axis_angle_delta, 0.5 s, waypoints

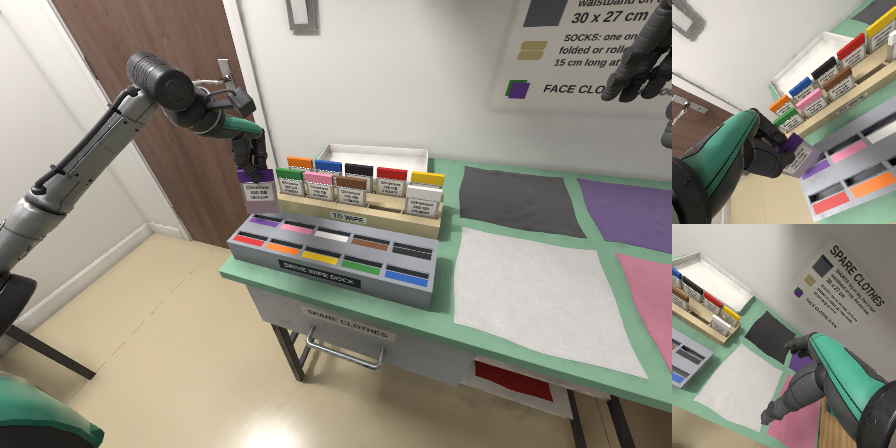R 511 -145 1129, 0 0 -100, 100 0 0, 96, tips 15 -12 123, 21 106 124, 4 106 125, -13 107 122, -28 104 102. L 556 353 965, 1 1 -100, -100 2 -1, 3, tips 18 -37 124, 18 -57 127, 4 -53 124, -12 -48 120, -28 -50 110. Base. Head 20 30. Camera 176 31 1231, 69 30 -66, 33 -94 -7

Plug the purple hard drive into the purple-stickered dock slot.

right position: 0.0 0.0 0.0
left position: 0.0 -0.1 0.1; gripper: 0.0; thumb: -0.1 -2.8 -1.3; index: 0.1 2.4 -1.0; middle: 0.0 0.5 -0.2; ring: 0.1 0.3 -0.1; little: 0.0 0.0 0.0
base: 0.0 0.0 0.0
